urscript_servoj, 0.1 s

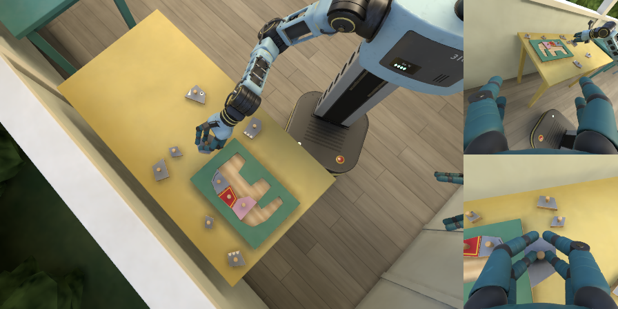R joints -10 37 17 118 13 -77 128, 475 -492 108, 56 -41 -72, -59 -81 0, 4, tips 19 -10 131, 19 10 131, -19 13 132, -19 -13 132. L joints -7 48 19 134 -85 74 -103, 406 187 248, 37 -77 -52, -77 -57 30, 112, tips 19 66 131, 19 -66 131, -19 -66 131, -19 66 131. Torso joints 680. Base. Camera 656 -310 976, -20 -9 -97, -38 92 -1
servoj([-0.1746, 0.6383, 0.2932, 2.0609, 0.2320, -1.3475, 2.2402]) # right
rq_move(246) # right
set_thumb([0.019, -0.010, 0.131]) # right
set_index([0.019, 0.010, 0.131]) # right
set_middle([-0.019, 0.013, 0.132]) # right
set_ring([-0.019, -0.013, 0.132]) # right
servoj([-0.1248, 0.8340, 0.3247, 2.3326, -1.4755, 1.2981, -1.7968]) # left
rq_move(0) # left
set_thumb([0.019, 0.066, 0.131]) # left
set_index([0.019, -0.066, 0.131]) # left
set_middle([-0.019, -0.066, 0.131]) # left
set_ring([-0.019, 0.066, 0.131]) # left
set_torso([0.680])
set_base([0.000, 0.000, 0.0000])

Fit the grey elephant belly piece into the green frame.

servoj([-0.1942, 0.6802, 0.3121, 2.0762, 0.3842, -1.2807, 2.0922]) # right
rq_move(245) # right
set_thumb([0.019, -0.010, 0.132]) # right
set_index([0.019, 0.010, 0.132]) # right
set_middle([-0.019, 0.005, 0.129]) # right
set_ring([-0.019, -0.005, 0.130]) # right
set_base([0.000, 0.000, 0.0004])
